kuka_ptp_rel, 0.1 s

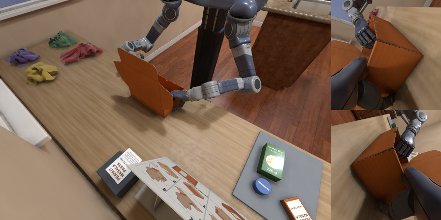R joints 57 41 -66 97 79 -69 -80, 504 -123 20, 48 21 -85, -4 98 21, 15, tips 15 32 124, 22 62 124, 4 62 125, -13 63 122, -27 67 109. L joints 54 46 -68 92 84 -68 -85, 518 119 19, 48 -22 -85, 12 98 -18, 15, tips 14 -26 124, 20 -54 123, 5 -56 123, -12 -56 122, -28 -57 109. Torso joints 532. Base. Camera 922 413 638, -47 -39 -79, -61 79 -2

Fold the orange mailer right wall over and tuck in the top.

R: PTP_REL {A1 0.22, A2 -0.14, A3 -0.18, A4 -0.11, A5 0.04, A6 0.06, A7 -0.30}
R: GRIP(28.6)
R: SET_thumb({thumb_x -0.9, thumb_y 0.5, thumb_z 0.7})
R: SET_index({index_x -1.0, index_y 3.5, index_z 0.3})
L: PTP_REL {A1 0.02, A2 0.13, A3 -0.13, A4 -0.03, A5 0.12, A6 0.11, A7 0.01}
L: GRIP(27.1)
L: SET_index({index_x 1.0, index_y -0.4, index_z 0.7})
L: SET_middle({middle_x -1.0, middle_y -0.5, middle_z 0.7})
